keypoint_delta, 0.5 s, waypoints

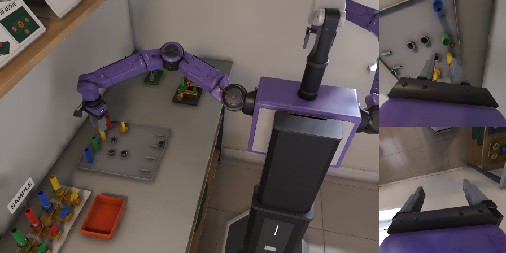R 582 755 1350, 0 100 0, -97 0 26, 94. L -384 926 1005, 1 100 0, -79 1 61, 38. Base. Camera 1046, 0 68 73, 100 1 0

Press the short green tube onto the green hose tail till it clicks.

R500500500 L476520470495500494501500503 B500500500
